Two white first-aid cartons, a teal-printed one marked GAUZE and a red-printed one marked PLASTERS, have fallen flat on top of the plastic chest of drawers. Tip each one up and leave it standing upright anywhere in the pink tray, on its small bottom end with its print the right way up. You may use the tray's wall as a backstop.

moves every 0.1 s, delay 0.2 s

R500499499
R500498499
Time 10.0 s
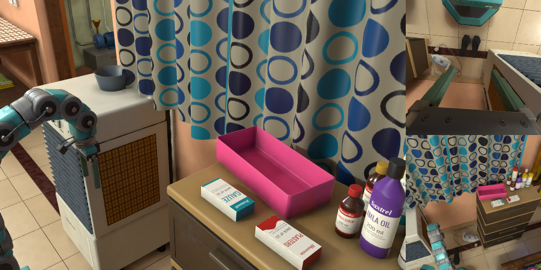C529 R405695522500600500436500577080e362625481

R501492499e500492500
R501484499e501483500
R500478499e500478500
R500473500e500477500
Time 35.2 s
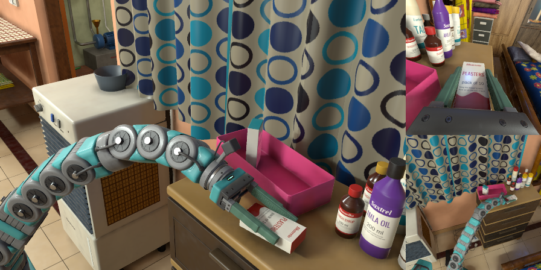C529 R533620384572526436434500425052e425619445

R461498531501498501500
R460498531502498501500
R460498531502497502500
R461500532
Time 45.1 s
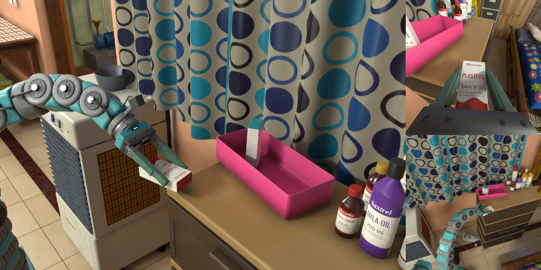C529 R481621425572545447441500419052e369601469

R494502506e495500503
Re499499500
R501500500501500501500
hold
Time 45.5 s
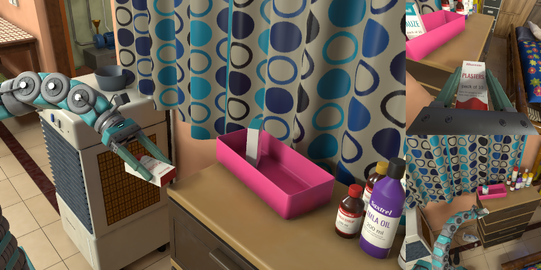C529 R475622430572546448441500419052e365601471

hold
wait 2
R500500499
hold
hold
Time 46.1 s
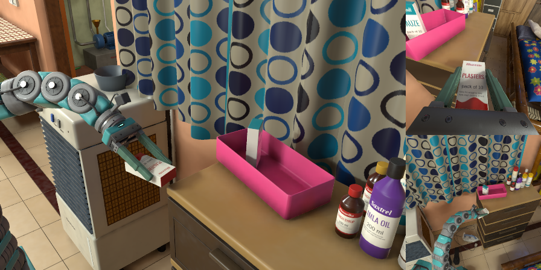C529 R476623430572547448441500419052e366601471

R500503499
R500506499
R500508500501499501500
R500510500502499503500
R499509500504500507500
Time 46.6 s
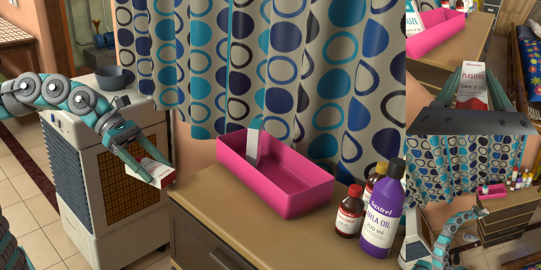C529 R476625430572547449442500419052e366601471

R499509501506500510500
R500509501508500511500
R499508500508500511500
R499510500508500512500
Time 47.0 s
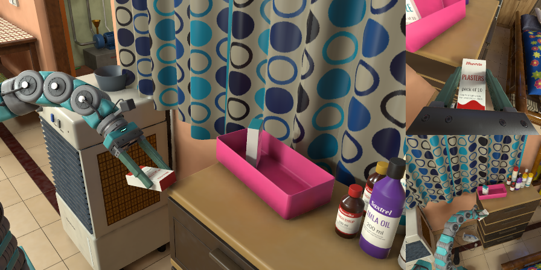C529 R475628430565560453442500419052e370599466

R500510500508500511500
R502511500507500509500
R503513499504500506500
R503511498502500503500
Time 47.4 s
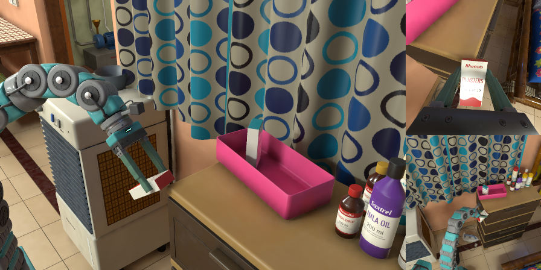C529 R474632431554574461442500418052e379598460

R502506498
hold
R500500499
hold
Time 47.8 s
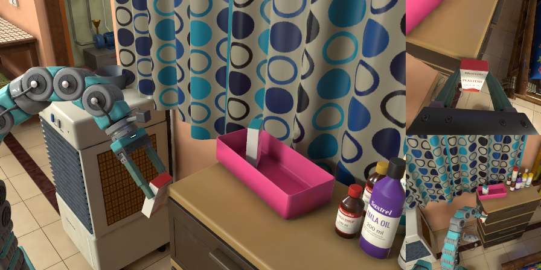C529 R475636430552577463442500418052e380599459

hold
R501494499499500499500
R502486498499500498500
R503478497498500497500
R504473497497500496500
R505472497496500494500
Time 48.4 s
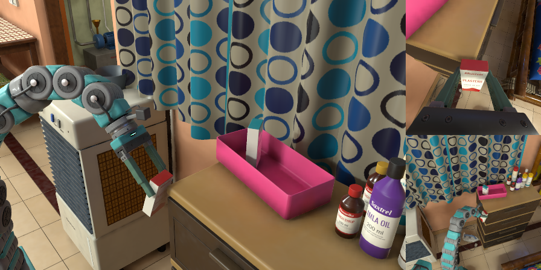C529 R476632430554575462442500418052e381598459

R505472496495500493500
R504477496494500492500
R504484497493500490500
R502489498492500489500
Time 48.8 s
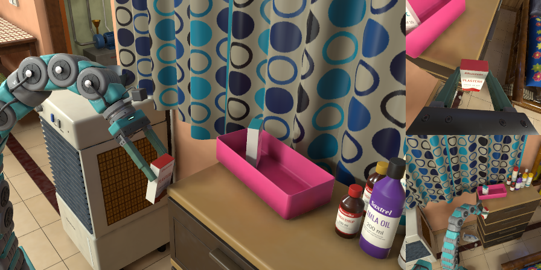C529 R478619428560567457442500418052e380597462

R501491498492500488500
R502493498493500489500
R502493498494500491500
R501487498496500494500
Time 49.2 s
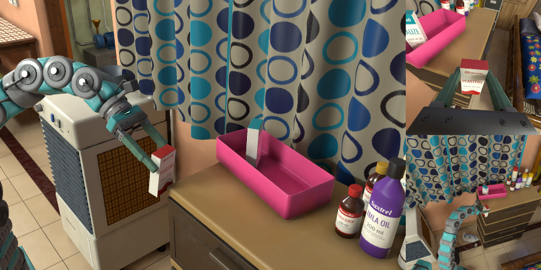C529 R479615427570551450442500419052e372598466

R502485498498500497500
R503486498
R502490498
R500494499
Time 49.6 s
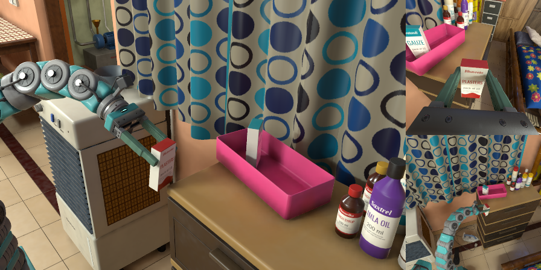C529 R480609427573543447442500419052e371598467

hold
hold
hold
R503492499499499498500
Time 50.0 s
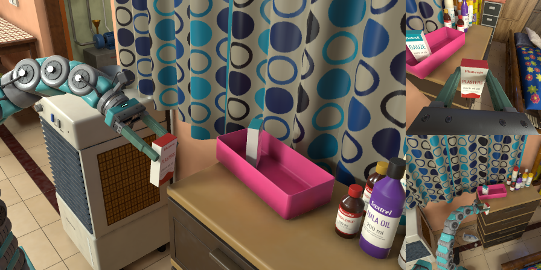C529 R480608427573543447442500419052e372598467

R507483499498497497500
R513472500497495495500
R518464500496494493500
R526466499495494493500
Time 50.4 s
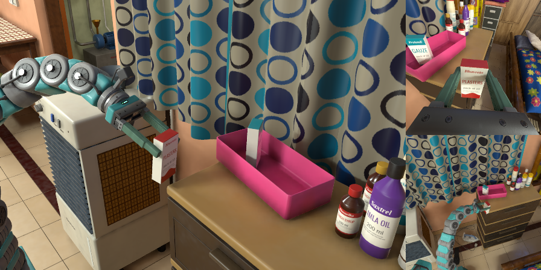C529 R482602427576540449444500417052e373597465

R533472497495494492500
R541483495496495492500
R546491494496495492500
R551498494496496492500
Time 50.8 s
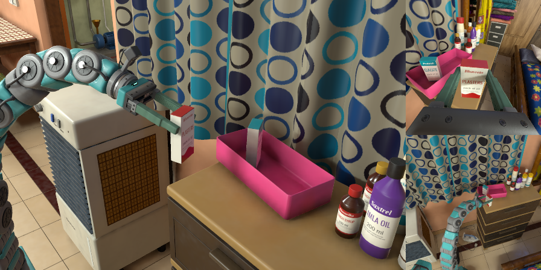C529 R495588426584529454452500412052e385598461

R550499493496497492500
R551499494496496492500
R549500493496496493500
R548501494497496493500
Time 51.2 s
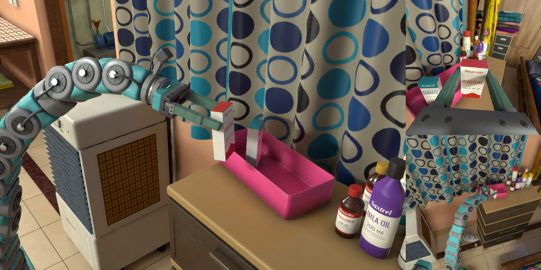C529 R517587423589518457456500410052e403604457

R544504495498497494500
R534513495499498499500
R524524496501499504500
R515529496502499506500
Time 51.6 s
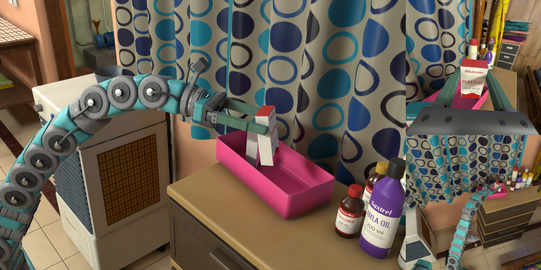C529 R537589420591511461461500408052e423614454

R509533497503500508500
R503528498503500507500
R502522499502500505500
R501514499
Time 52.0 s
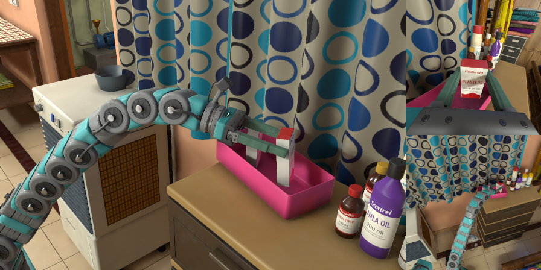C529 R543603418590523463462500408052e428618453

R501509499501500501500
R500506499
R500503500
hold
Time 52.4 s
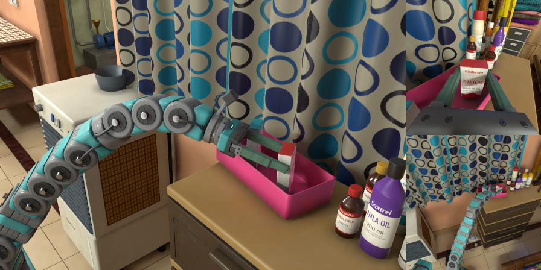C529 R544609418589526463462500408052e428619452

hold
R499501500500500500517
hold
hold
hold
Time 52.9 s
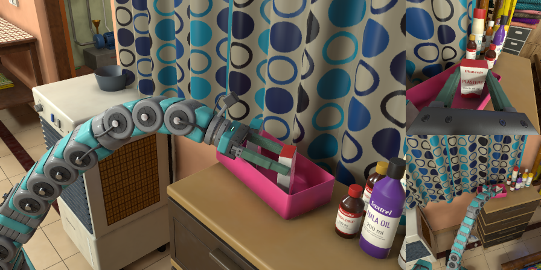C529 R544609418589526463462500408052e428619452

hold
hold
hold
hold
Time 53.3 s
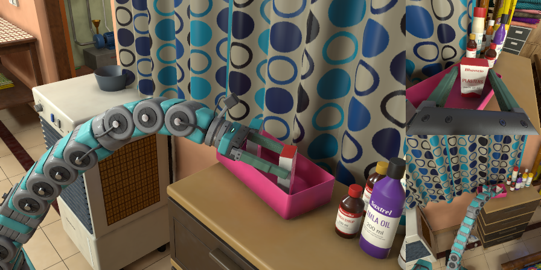C529 R545610418589526463462500408069e428619452

R497497501
R493496502
R487494505
R480491508
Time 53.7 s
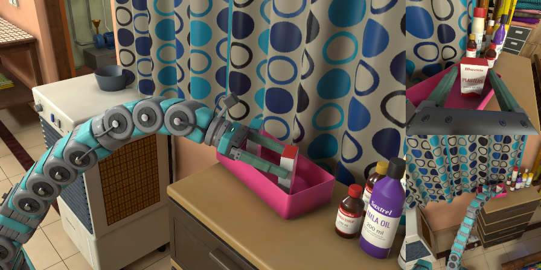C529 R544609418589526463462500408069e426618452

R474488510
R468482512
R466483514
R465481514
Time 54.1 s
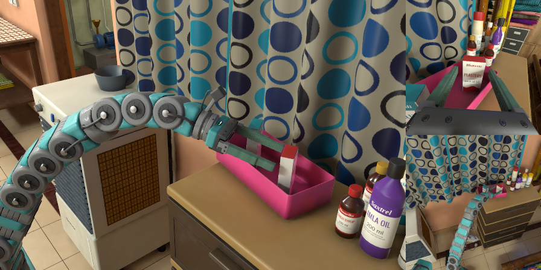C529 R535605422589525463462500408069e414610454

R471485511
R480489508
R490493505
R496496502
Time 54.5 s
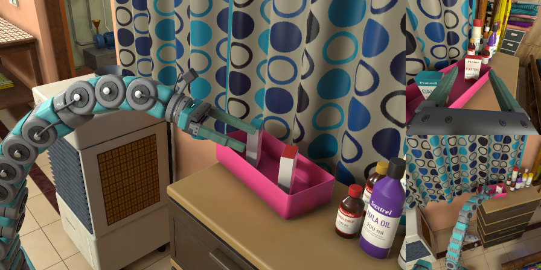C529 R521598427589525463462500408069e402605457

hold
hold
hold
R491498500500500500512
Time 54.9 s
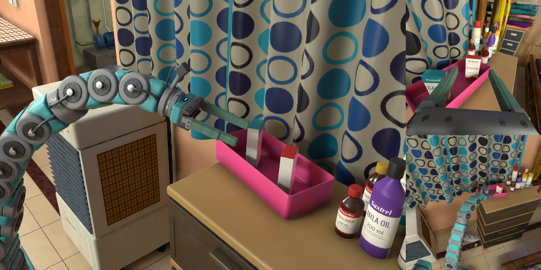C529 R520597428589526463462500408069e402604457

R481496500
R470491501
R464490501
R468492501
R477493500
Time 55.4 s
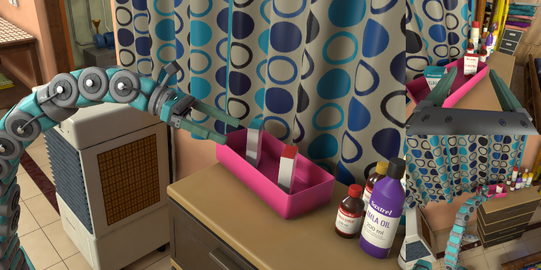C529 R511595428589525463462500408080e390601458

R489498500
hold
hold
hold
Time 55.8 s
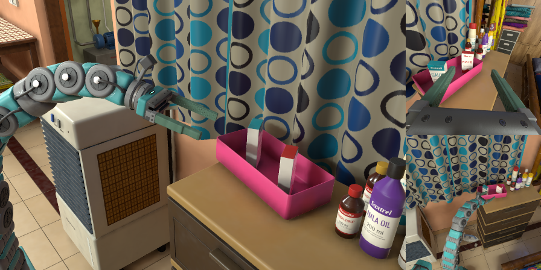C529 R502593429589526463462500408080e384599457

hold
hold
hold
hold
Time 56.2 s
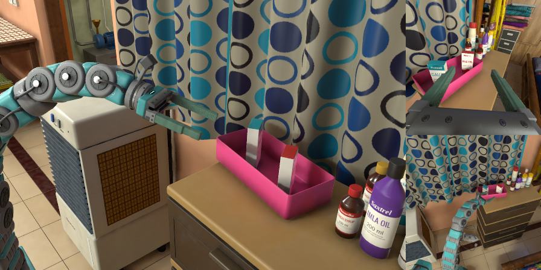C529 R502593429589526463462500408080e384599457

hold
hold
hold
hold
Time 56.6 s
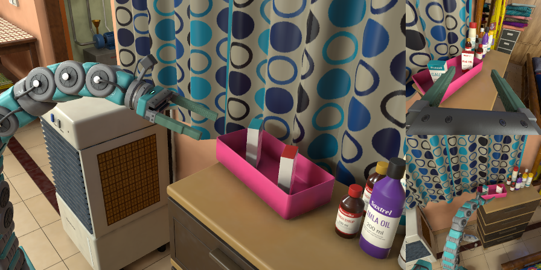C529 R502593429589526463462500408080e384599457

done
